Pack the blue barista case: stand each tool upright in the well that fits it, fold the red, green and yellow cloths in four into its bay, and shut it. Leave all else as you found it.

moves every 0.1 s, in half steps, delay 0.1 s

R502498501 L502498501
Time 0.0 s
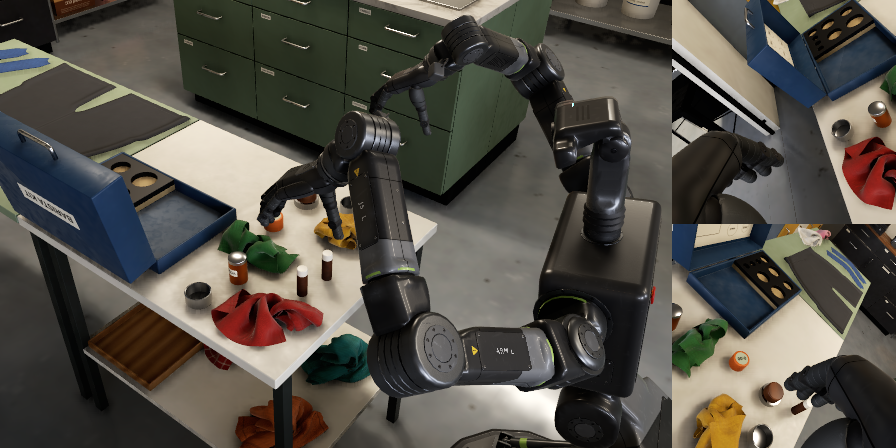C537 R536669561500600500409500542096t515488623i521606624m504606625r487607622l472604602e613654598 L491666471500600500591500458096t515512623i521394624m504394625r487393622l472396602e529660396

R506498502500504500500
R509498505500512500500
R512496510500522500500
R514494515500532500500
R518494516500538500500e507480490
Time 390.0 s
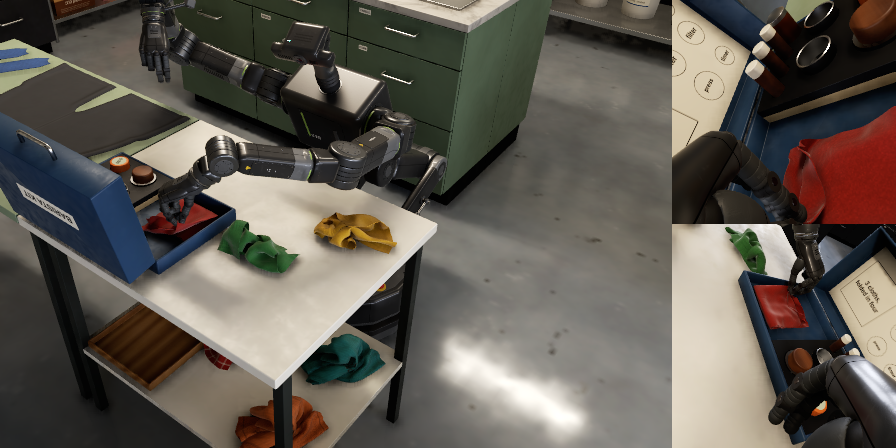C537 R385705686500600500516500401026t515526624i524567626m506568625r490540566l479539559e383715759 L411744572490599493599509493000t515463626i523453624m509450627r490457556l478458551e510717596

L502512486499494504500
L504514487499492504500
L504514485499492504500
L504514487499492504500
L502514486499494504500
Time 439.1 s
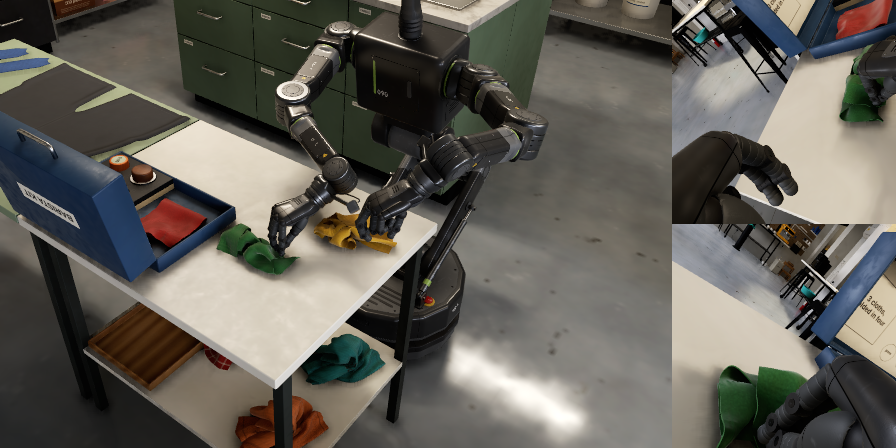C537 R473754560468593480421462451000t516546625i527548625m507548626r490540561l479540555e476708655 L527714527491600499598509516034t515478624i524429625m506429625r490460566l479461560e608684583

Rt501522491
R499492504503498497500t501516493i495493497m499493495r500500499
R499486504504494493500t500500498i497504500m500505498r500500502l500500502
R498482506507492490500t499486500i498514501m499513499r500500504l501498503
R496486507508490488500t499482500i500515501m499514500r500499504l500499505
R494490507510490486500i500513500m500513501r500499503
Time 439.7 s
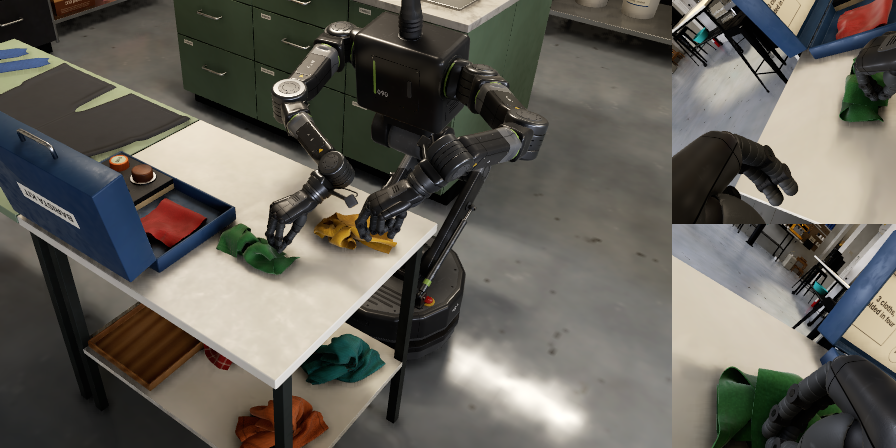C537 R473752560474595482422468446003t516539624i524557626m507557624r490540563l479539556e474706656 L527714527491600499598509516034t515478624i524429625m506429625r490460566l479461560e608684583

R494492507511490484500i499507500m500507501r500500502
R493492508513490485500
R493494508513490485500i499501500r500501501
R493494508511490484500
R491494508511490484500
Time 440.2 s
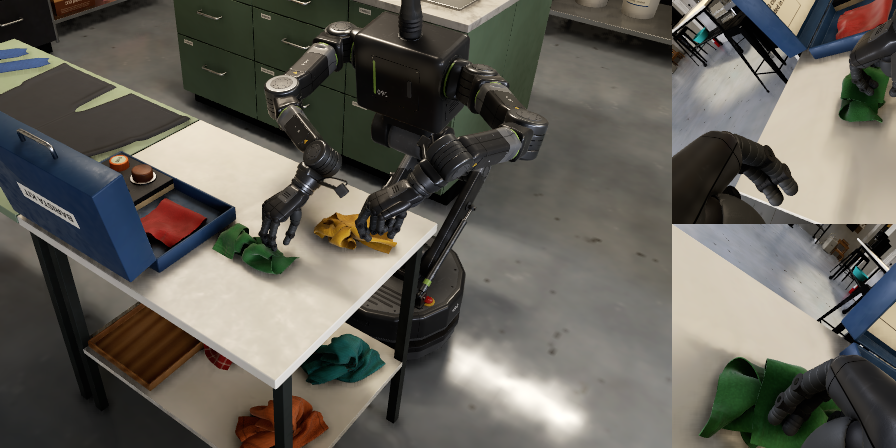C537 R472751562488599491424485437024t515527625i524567626m506566626r490540565l478539559e470705657 L527714527491600499598509516034t515478624i524429625m506429625r490460566l479461560e608684583

R494494507508492488500
hold
hold
R498502499497500503500t500502500i500498500m500498500
R496506499494500507500t500505499i500497499m500498499
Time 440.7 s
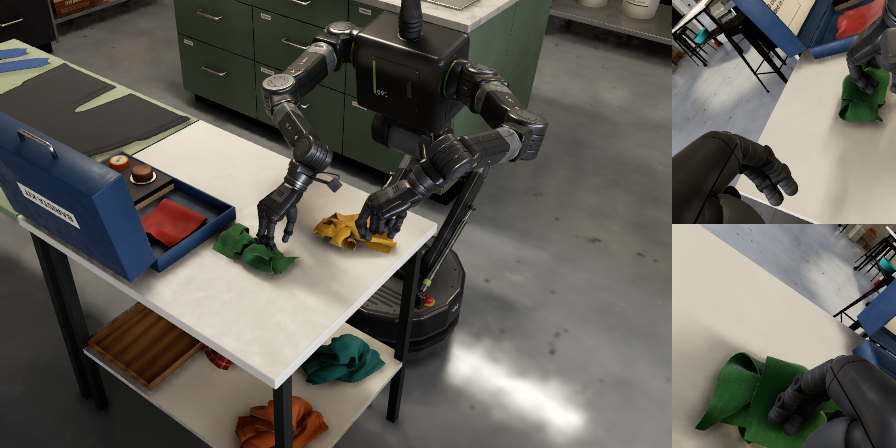C537 R472750562495600495426492433024t515527625i523567626m506566626r490540566l478539559e468704658 L527714527491600499598509516034t515478624i524429625m506429625r490460566l479461560e608684583

R494510498491500510500t500502500i500498500m500499500
R492510498491500510500
R496512499
R498512501
hold
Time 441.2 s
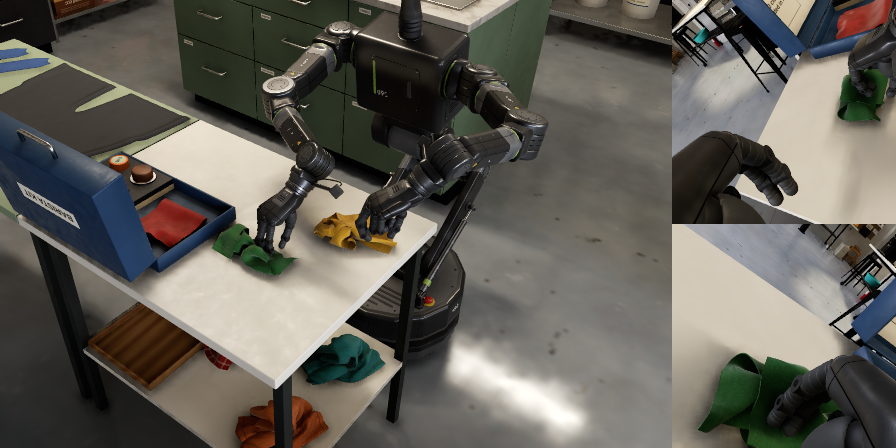C537 R470753561488599489427484434020t515529624i523564626m506565626r490540566l478539559e468706659 L527714527491600499598509516034t515478624i524429625m506429625r490460566l479461560e608684583

R499502504
hold
Rt499499500
hold
Rt499504500i500494500m500494500
R496502501
R494502498t500505500i500493500m500494500
R494502498t500505500i500493499m500494499
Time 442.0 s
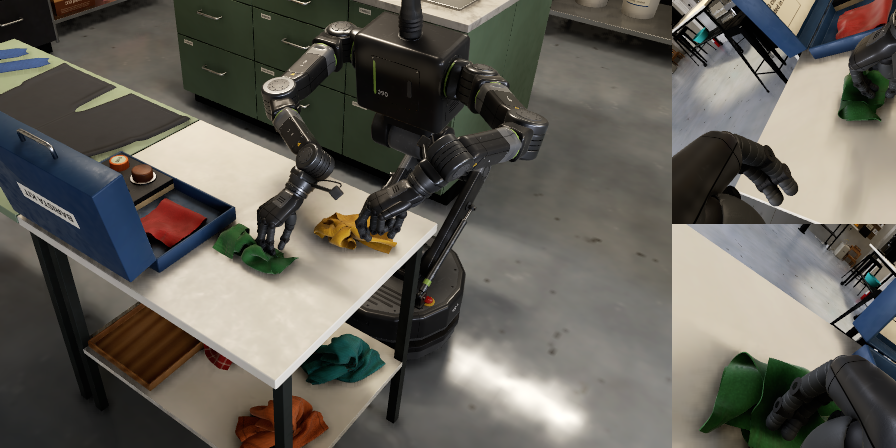C537 R470754561488599489427484434013t515532624i524560626m506560626r490540566l478539559e468707659 L527714527491600499598509516034t515478624i524429625m506429625r490460566l479461560e608684583

R494500498t500504500i500493500m500494500
R494500498t500505500i500493500m500495500
R496502499t500505500i500493499m500495500
R498502499t500506500i500494498m500494500
Rt501507500m500494500
